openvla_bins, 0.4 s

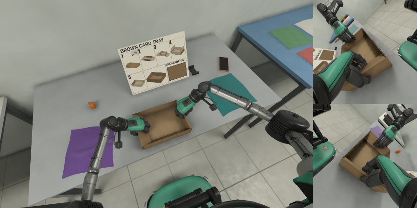R 152 69 827, 5 51 86, -90 39 -18, 4, tips 16 34 125, 22 53 125, 3 52 125, -12 51 122, -27 51 108. L -82 158 796, 11 50 86, -95 32 -6, 38, tips 15 -21 124, 21 -73 125, 4 -75 125, -12 -71 121, -27 -73 109. Base. Camera 1601, -4 -51 -86

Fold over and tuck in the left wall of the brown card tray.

128 128 128 128 128 128 0 128 128 128 128 128 128 128 128 128 128 128 128 128 128 128 125 131 131 125 121 132 86 128 128 128 128 129 128 128 128 128 128 128 128 128 128 128 128 128 128
